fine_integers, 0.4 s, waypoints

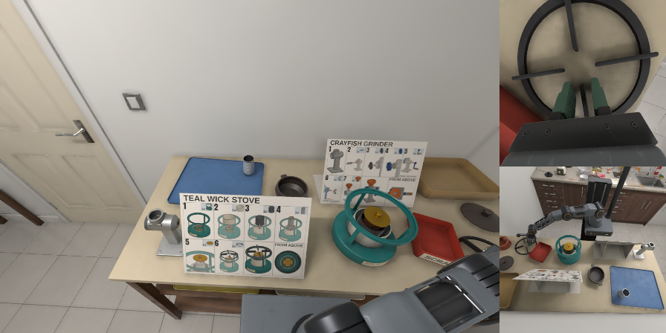R 316 -674 24, 23 -42 -88, -87 -49 1, 28. Base. Head 2 43. Camera 23 169 751, 73 3 -68, 4 -100 0
31608,-67404,2352,24333,-14262,6149,2782,0,0,0,362,7496

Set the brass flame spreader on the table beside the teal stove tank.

31870,-66499,6821,24463,-14190,6125,3382,3,0,-1,359,7495
